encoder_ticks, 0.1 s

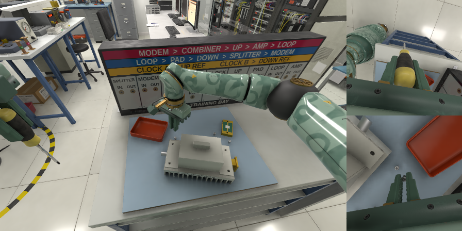R joints 92 17 -90 81 -129 106 78, 528 -59 72, -2 0 -100, 73 68 -1, 9. L joints 159 57 -135 119 152 -102 173, 394 291 264, 0 0 -100, 100 4 0, 29. Torso joints 303. Base. Head -7 44. Camera 162 -10 492, 71 -9 -70, -12 -99 0
3094,2243,1028,2970,582,3256,2931,9,3855,2692,512,3407,3776,885,4012,29,303,0,0,2048,1967,2550

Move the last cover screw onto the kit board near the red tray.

3062,2226,1033,2911,562,3232,2986,0,3855,2692,512,3406,3776,885,4012,0,303,0,0,2048,1967,2550
